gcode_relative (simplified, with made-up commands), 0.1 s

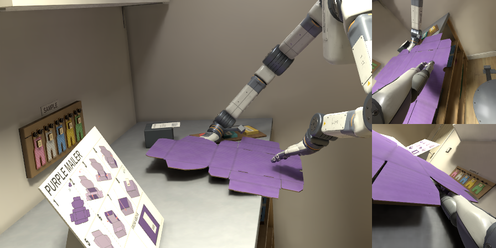R 573 -144 753, 22 39 -89, 45 78 45, 30, tips 55 104 75, 26 143 97, 4 153 103, -18 145 97, -40 122 85. L 212 79 793, 6 -9 -99, -63 77 -11, 30, tips 55 -104 75, 27 -144 96, 4 -154 102, -18 -144 98, -40 -122 85. Base. Camera 248 1558 1335, 21 -95 -23, -98 -19 -8

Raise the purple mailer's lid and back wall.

T1 G91 G1 X0.0 Y0.0 Z0.0 A0.0 B0.0 C0.0 S29.7
T2 G91 G1 X20.8 Y-2.8 Z-1.3 A-2.4 B-1.9 C0.8 S30.3
T2 M100 (middle) 0.0 0.6 1.7
